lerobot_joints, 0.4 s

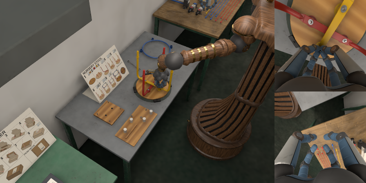R joints 83 87 -83 117 90 -98 98, 540 -487 388, 0 0 -100, 43 -90 0, 40, tips 0 -30 179, 30 0 179, 0 30 179, -29 0 178. L joints 57 92 -132 112 73 -52 -137, 543 346 71, 0 1 -100, 95 -31 0, 6, tips 0 13 180, 13 0 179, 0 -13 179, -13 0 179. Torso joints 378. Base. Camera -42 1617 1579, 35 -55 -75, -84 -54 1
{"right_j1.pos": 83.3, "right_j2.pos": 86.5, "right_j3.pos": -82.6, "right_j4.pos": 117.4, "right_j5.pos": 90.3, "right_j6.pos": -98.0, "right_j7.pos": 98.4, "right_grip.pos": 20, "right_thumb_x.pos": 0.0, "right_thumb_y.pos": -29.8, "right_thumb_z.pos": 178.6, "right_index_x.pos": 30.0, "right_index_y.pos": -0.2, "right_index_z.pos": 178.7, "right_middle_x.pos": -0.1, "right_middle_y.pos": 29.7, "right_middle_z.pos": 178.5, "right_ring_x.pos": -29.3, "right_ring_y.pos": -0.1, "right_ring_z.pos": 178.5, "left_j1.pos": 56.8, "left_j2.pos": 91.9, "left_j3.pos": -131.6, "left_j4.pos": 112.4, "left_j5.pos": 73.1, "left_j6.pos": -51.6, "left_j7.pos": -137.2, "left_grip.pos": 3, "left_thumb_x.pos": 0.0, "left_thumb_y.pos": 12.7, "left_thumb_z.pos": 179.9, "left_index_x.pos": 13.0, "left_index_y.pos": 0.0, "left_index_z.pos": 179.4, "left_middle_x.pos": 0.5, "left_middle_y.pos": -12.9, "left_middle_z.pos": 179.1, "left_ring_x.pos": -12.9, "left_ring_y.pos": -0.2, "left_ring_z.pos": 179.4, "t1.pos": 377.8, "forward.pos": 0.0, "left.pos": 0.0, "turn_left.pos": 0.0}

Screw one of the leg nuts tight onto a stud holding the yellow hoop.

{"right_j1.pos": 83.3, "right_j2.pos": 86.5, "right_j3.pos": -82.6, "right_j4.pos": 117.4, "right_j5.pos": 90.3, "right_j6.pos": -98.0, "right_j7.pos": 98.4, "right_grip.pos": 20, "right_thumb_x.pos": 0.0, "right_thumb_y.pos": -29.8, "right_thumb_z.pos": 178.6, "right_index_x.pos": 30.1, "right_index_y.pos": -0.2, "right_index_z.pos": 178.7, "right_middle_x.pos": -0.1, "right_middle_y.pos": 29.8, "right_middle_z.pos": 178.5, "right_ring_x.pos": -29.4, "right_ring_y.pos": -0.1, "right_ring_z.pos": 178.4, "left_j1.pos": 60.6, "left_j2.pos": 87.8, "left_j3.pos": -127.4, "left_j4.pos": 112.3, "left_j5.pos": 71.5, "left_j6.pos": -56.8, "left_j7.pos": -99.8, "left_grip.pos": 2, "left_thumb_x.pos": 0.0, "left_thumb_y.pos": 11.7, "left_thumb_z.pos": 178.9, "left_index_x.pos": 12.5, "left_index_y.pos": 0.2, "left_index_z.pos": 178.7, "left_middle_x.pos": 0.4, "left_middle_y.pos": -11.5, "left_middle_z.pos": 178.2, "left_ring_x.pos": -11.6, "left_ring_y.pos": -0.5, "left_ring_z.pos": 179.0, "t1.pos": 378.7, "forward.pos": 0.0, "left.pos": 0.2, "turn_left.pos": 0.0}
